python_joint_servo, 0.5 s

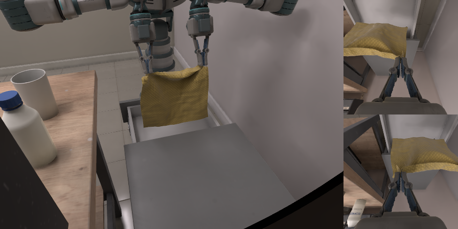R joints 94 44 -84 135 67 -96 91, 432 -137 827, 35 -2 -93, 4 100 -1, 2. L joints 89 28 -79 126 65 -101 91, 440 48 827, 34 -2 -94, 5 100 0, 2. Torso joints 211. Camera 1078 -239 1139, -76 21 -61, 29 96 -3
right.servo_j([1.641, 0.765, -1.461, 2.357, 1.168, -1.671, 1.595])
right.gripper.move(0.002)
left.servo_j([1.561, 0.486, -1.384, 2.205, 1.130, -1.762, 1.585])
left.gripper.move(0.002)
torso.move(0.211)

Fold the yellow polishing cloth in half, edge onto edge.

right.servo_j([1.627, 0.760, -1.469, 2.301, 1.148, -1.645, 1.550])
right.gripper.move(0.000)
left.servo_j([1.553, 0.486, -1.392, 2.153, 1.113, -1.734, 1.538])
left.gripper.move(0.000)
